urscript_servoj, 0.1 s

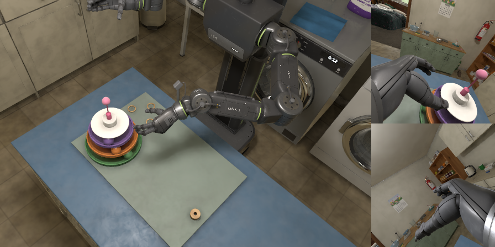R joints 125 52 -104 123 18 -81 171, 579 -189 470, 92 40 0, 39 -90 21, 81, tips 13 -10 103, 18 89 104, 3 90 105, -11 90 102, -24 88 86. L joints 82 42 -77 93 50 -38 109, 673 75 238, 31 -81 -49, -93 -36 0, 66, tips 12 0 104, 20 -78 105, 5 -78 105, -8 -34 55, -18 -33 50. Torso joints 666. Base. Camera 1065 539 1076, -47 -34 -81, -68 73 8
servoj([2.1885, 0.9121, -1.8120, 2.1470, 0.3176, -1.4155, 2.9797]) # right
rq_move(0) # right
set_thumb([0.013, -0.010, 0.103]) # right
set_index([0.018, 0.089, 0.104]) # right
set_middle([0.003, 0.090, 0.105]) # right
set_ring([-0.011, 0.090, 0.102]) # right
set_little([-0.024, 0.088, 0.086]) # right
servoj([1.4391, 0.7284, -1.3499, 1.6273, 0.8718, -0.6649, 1.9035]) # left
rq_move(47) # left
set_thumb([0.012, 0.000, 0.104]) # left
set_index([0.020, -0.078, 0.105]) # left
set_middle([0.005, -0.078, 0.105]) # left
set_ring([-0.008, -0.034, 0.055]) # left
set_little([-0.018, -0.033, 0.050]) # left
set_torso([0.666])
set_base([0.000, 0.000, 0.0000])

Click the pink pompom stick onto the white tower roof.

halt
